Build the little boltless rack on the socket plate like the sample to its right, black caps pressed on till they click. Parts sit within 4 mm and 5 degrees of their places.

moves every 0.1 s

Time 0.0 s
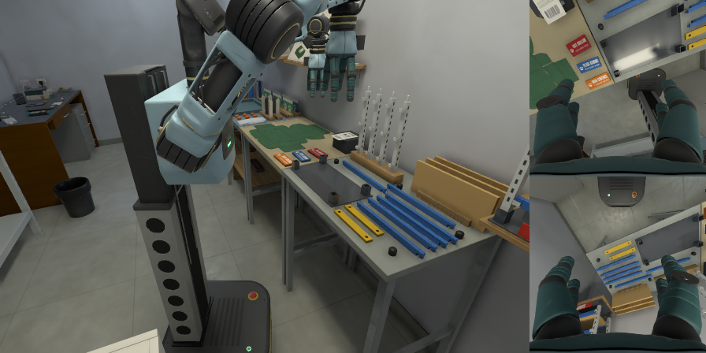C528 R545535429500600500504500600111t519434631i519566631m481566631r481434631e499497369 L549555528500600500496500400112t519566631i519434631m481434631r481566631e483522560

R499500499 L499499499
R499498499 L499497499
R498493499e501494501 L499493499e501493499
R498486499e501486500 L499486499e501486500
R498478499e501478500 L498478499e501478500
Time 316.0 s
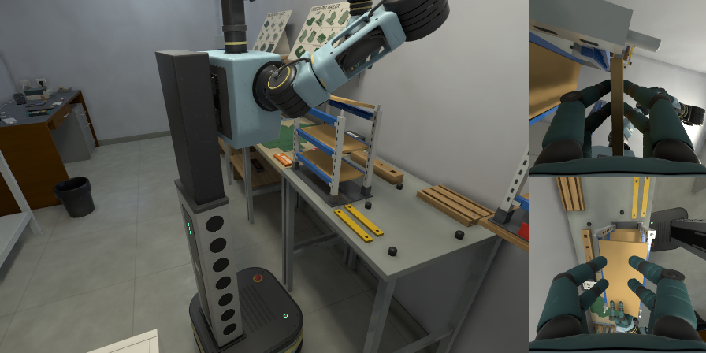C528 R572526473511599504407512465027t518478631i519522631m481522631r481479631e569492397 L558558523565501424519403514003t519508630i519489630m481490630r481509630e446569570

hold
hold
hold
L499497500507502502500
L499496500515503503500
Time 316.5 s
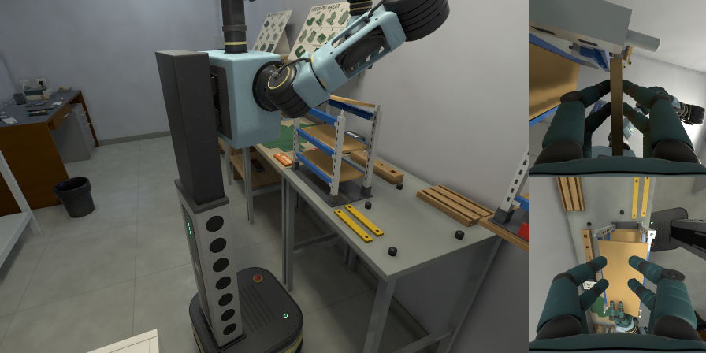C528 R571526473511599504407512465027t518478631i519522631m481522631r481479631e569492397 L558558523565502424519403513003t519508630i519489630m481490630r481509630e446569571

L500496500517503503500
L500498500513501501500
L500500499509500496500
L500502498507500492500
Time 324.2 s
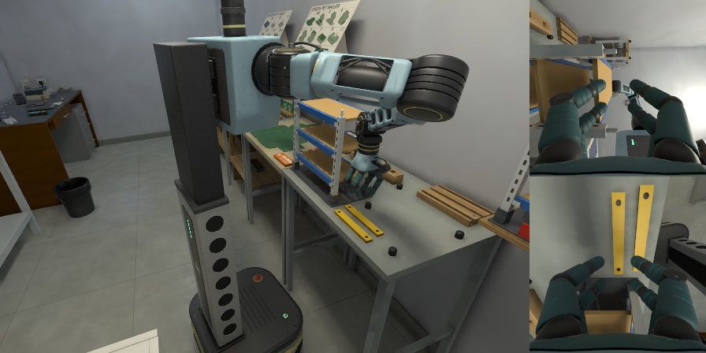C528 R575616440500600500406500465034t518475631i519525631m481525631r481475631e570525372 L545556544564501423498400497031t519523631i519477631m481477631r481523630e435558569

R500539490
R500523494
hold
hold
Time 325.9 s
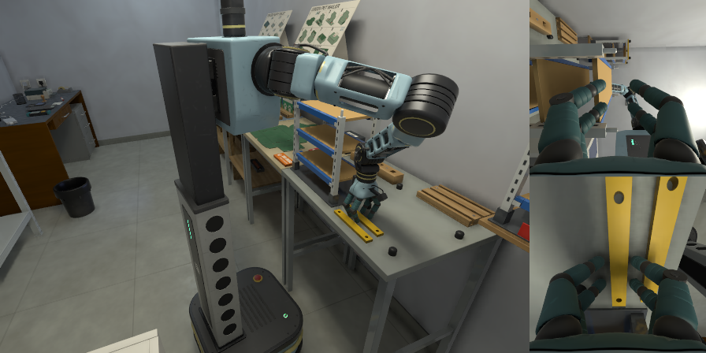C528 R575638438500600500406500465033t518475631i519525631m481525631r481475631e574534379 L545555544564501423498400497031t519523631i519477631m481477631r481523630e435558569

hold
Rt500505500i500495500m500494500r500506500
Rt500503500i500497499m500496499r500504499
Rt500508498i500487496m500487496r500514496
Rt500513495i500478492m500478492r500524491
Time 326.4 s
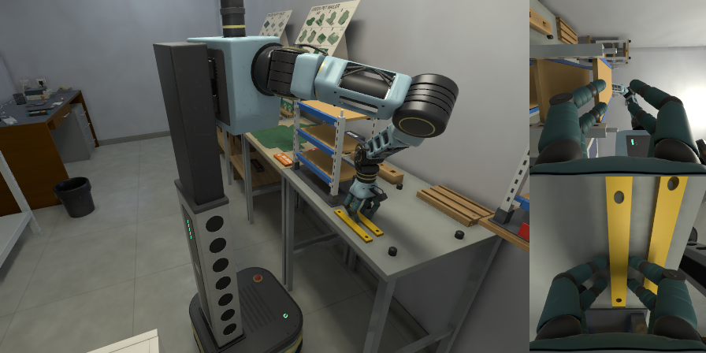C528 R576638438500600500406500465026t518479630i519521630m481520630r481479630e573535379 L545556544564501423498400497031t519523631i519477631m481477631r481523630e435558569

R499500499t500515495i500477491m500477491r500524491
R499491499i500481493m500480492
R499479499i500482493m500481492
R500464501500496500500
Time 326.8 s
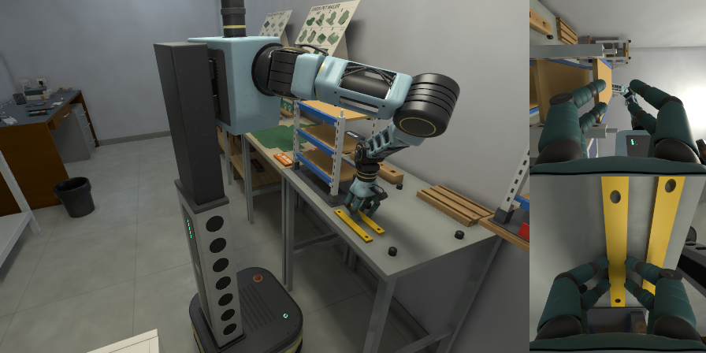C528 R576636438500600500406500465018t518482629i519517629m481517629r481482630e573534378 L545556544564501423498400497031t519523631i519477631m481477631r481523630e435558569

R500452502500490500500
R501443504500480500500
R502437506500472500500e492479485
R503434507500466500500e493478488
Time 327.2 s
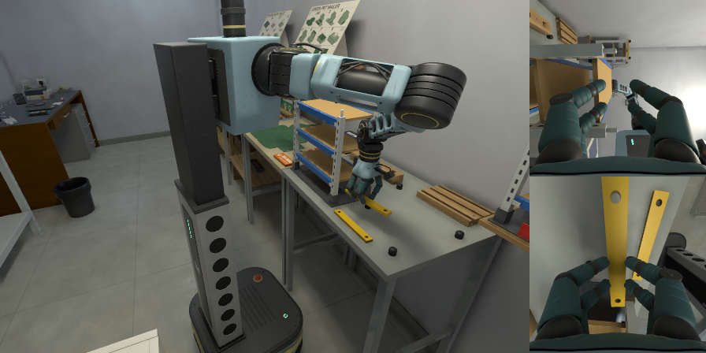C528 R576619439500600501414501449018t518482629i519517629m481517629r481482630e570528372 L545556544564501423498400497031t519523631i519477631m481477631r481523630e435558569

R503434507499464500500
R503434508499463500500
R502434508499463501500
R501435509500463501500
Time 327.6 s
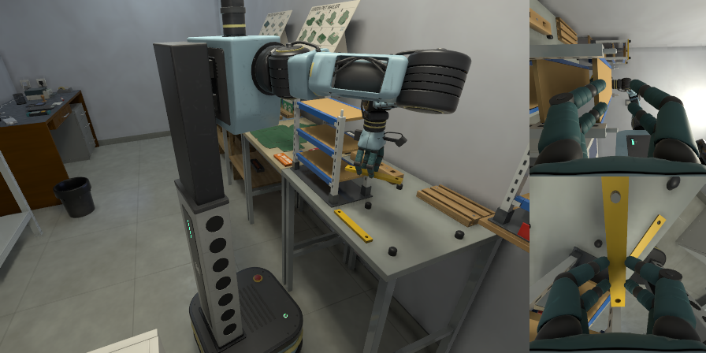C528 R578597442500600500442500419018t518482629i519517629m481517629r481482630e568521369 L545556544564501423498400497031t519523631i519477631m481477631r481523630e435558569

R500436510500463501500
R499438513500464500500
R497440515500465500500e507478513
R495443518500466500500e509476517
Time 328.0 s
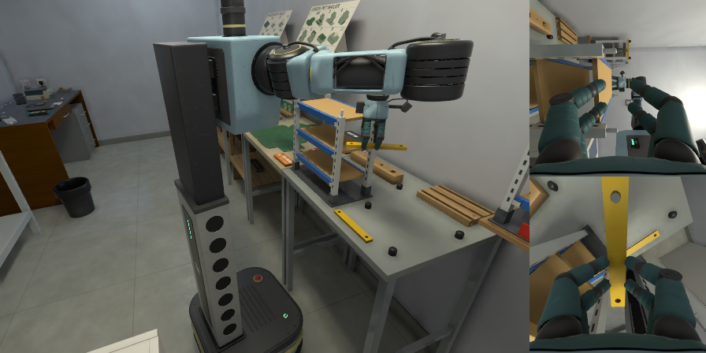C528 R578576446500600500480500402018t518482629i519517629m481517629r481482630e569516370 L545556544564501423498400497031t519523631i519477631m481477631r481523630e435558569

R493445521500466500500e511478521
R491449523500468500500e511477524
R490453524500470500500e511478526
R491461521500475500500
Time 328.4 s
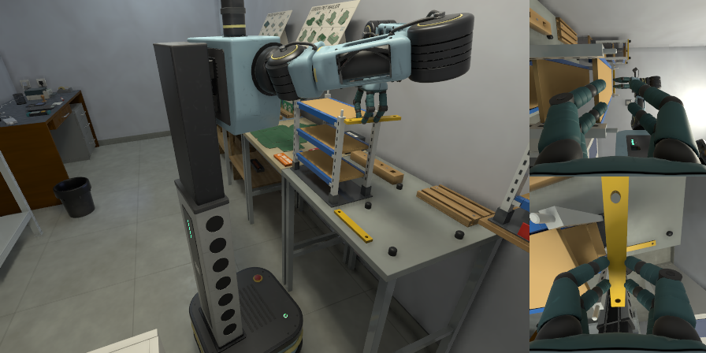C528 R575559453500600500517500401018t518482629i519517629m481517629r481482630e572508377 L545556544564501423498400497031t519523631i519477631m481477631r481523630e435558569

R492470517500480500500
R494482511500487500500
hold
hold
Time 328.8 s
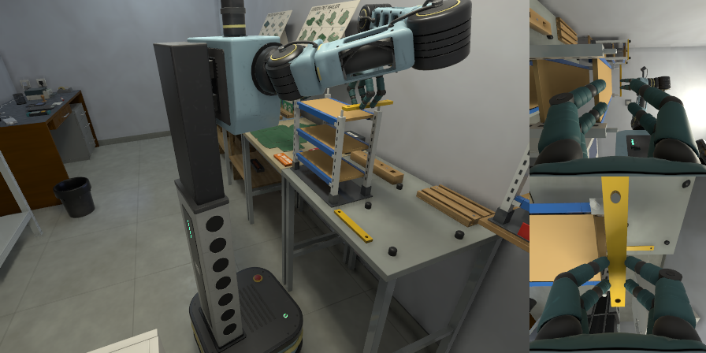C528 R573551458500600500535500406018t518482629i519517629m481517629r481482630e574505382 L545556544564501423498400497031t519523631i519477631m481477631r481523630e435558569

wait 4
R500500499
hold
hold
R499500499
hold
hold
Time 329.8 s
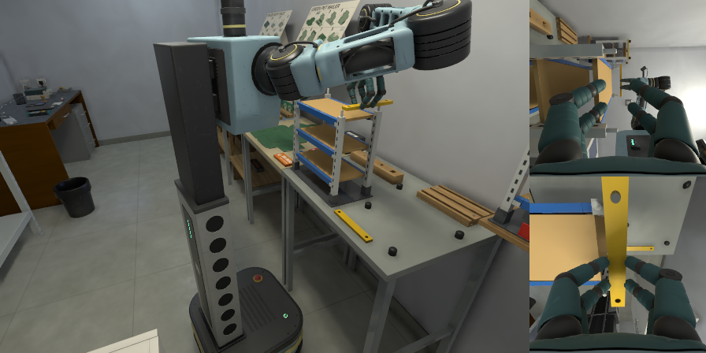C528 R574551458500600500535500406018t518482629i519517629m481517629r481482630e574505382 L545556544564501423498400497031t519523631i519477631m481477631r481523630e435558569

R496500504
R493500510
R491502514500501500500
R490504514
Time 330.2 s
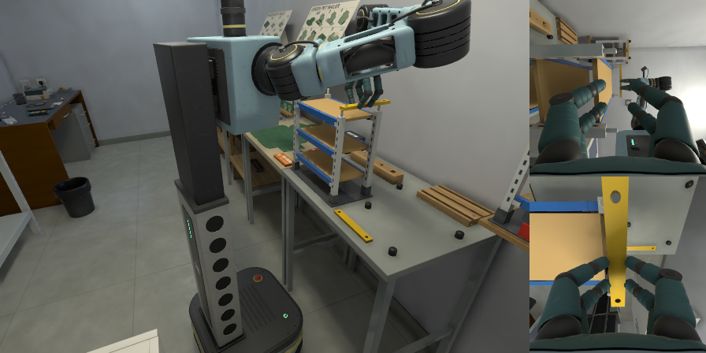C528 R572552461500600500535500406018t518482629i519517629m481517629r481482630e575504385 L545556544564501423498400497031t519523631i519477631m481477631r481523630e435558569

R493507510
R496509504
R498511500
R499512499
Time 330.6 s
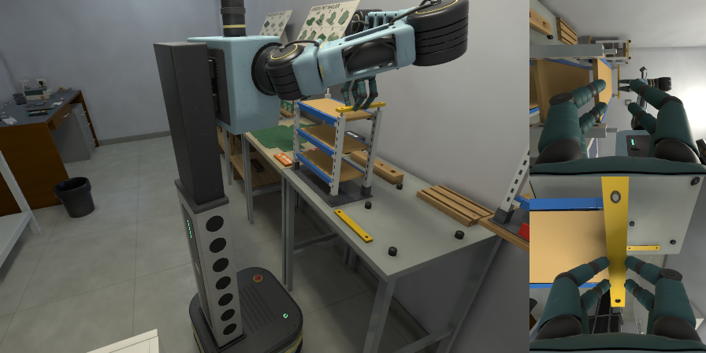C528 R570555464500600500534500406018t518482629i519517629m481517629r481482630e576504387 L545556544564501423498400497031t519523631i519477631m481477631r481523630e435558569

R499511499
R499510499
R499507499
hold
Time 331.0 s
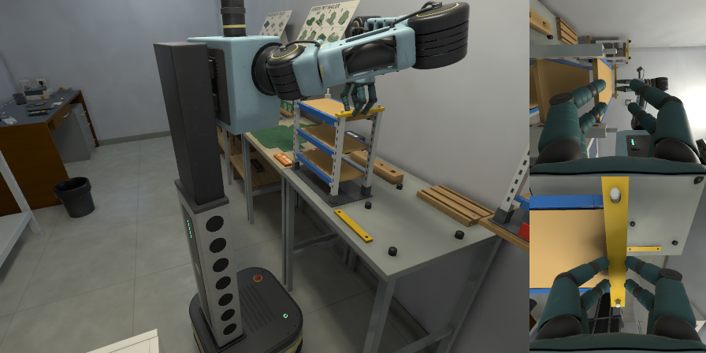C528 R570558464500600500534500406018t518482629i519517629m481517629r481482630e576506387 L545556544564501423498400497031t519523631i519477631m481477631r481523630e435558569

hold
Rt500511496i500481491
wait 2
Rt500505498i500490496m500490496r500511496
Rt500501500i500501500m500501500r500501500
Rt500498500i500502500m500502500r500498500
Rt500497500i500503500m500503500r500497500
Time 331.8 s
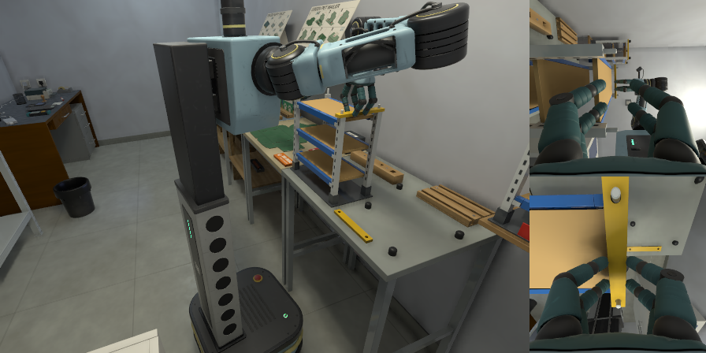C528 R570558464500600500534500406022t518480630i519519629m481519630r481481630e576506387 L545556544564501423498400497031t519523631i519477631m481477631r481523630e435558569

hold
hold
R499497499i500502500m500502500r500498500 L496496498
R499490499t500498501i500504501m500503501r500497501 L491491496
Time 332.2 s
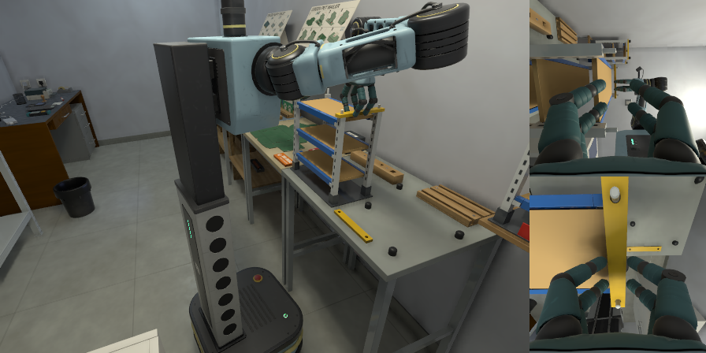C528 R570558464500600500534500406026t518478630i519521629m481521630r481478630e576506387 L545555544564501423498400497031t519523631i519477631m481477631r481523630e435558569

R499483499t500497501m500504501r500497501 L483483493
R499476499i500503501r500497501 L475475490
R499474499t500498501i500502501 L467468487
R499476499i500502501 L463463485
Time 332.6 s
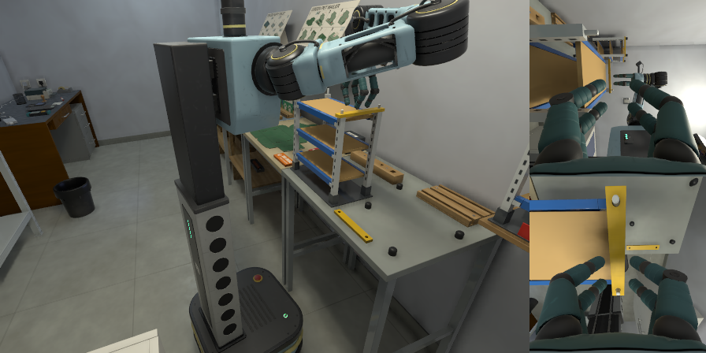C528 R570551464500600500534500406032t518475631i519524630m481524630r481476631e576504387 L536547541565502424499400497031t519523631i519477631m481477631r481523630e427552569

R499482499m500501501 L462461484
L463462484
L467467486
L474475489
